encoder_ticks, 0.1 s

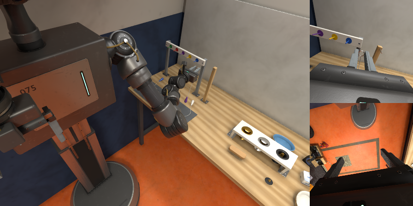R joints 136 23 -78 136 -74 49 -144, 293 -121 558, 0 0 -100, 0 100 0, 110. L joints 47 6 127 118 -38 -27 150, 128 763 292, -7 100 -4, 100 7 0, 19. Torso joints 939. Base. Camera 585 -63 883, -49 50 -71, 69 72 3
3592,2305,1164,3592,1211,2610,407,110,2578,2112,3498,3391,1619,1740,3753,19,939,0,0,2048

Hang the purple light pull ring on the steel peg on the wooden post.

3592,2305,1164,3592,1211,2610,406,110,2599,2102,3468,3395,1620,1722,3736,16,939,0,0,2048
